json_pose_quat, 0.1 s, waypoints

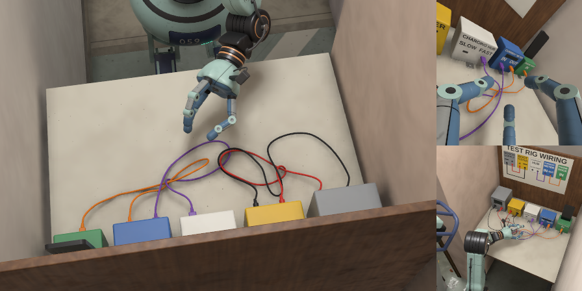R 482 -50 122, 80 -57 -21, -54 -82 16, 51, tips 0 -34 147, 29 17 147, -29 17 147. Base. Camera 1126 -98 1328, -44 6 -90, 16 99 -1
{"arm": {"position": [0.482, -0.050, 0.122], "rotation": [0.240, 0.758, -0.175, 0.580], "gripper": 0.051, "thumb": [0.000, -0.034, 0.147], "index": [0.029, 0.017, 0.147], "middle": [-0.029, 0.017, 0.147]}, "base": [0.000, 0.000, 0.000]}

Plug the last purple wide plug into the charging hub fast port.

{"arm": {"position": [0.440, -0.047, 0.149], "rotation": [0.243, 0.758, -0.176, 0.579], "middle": [-0.029, 0.017, 0.146]}}
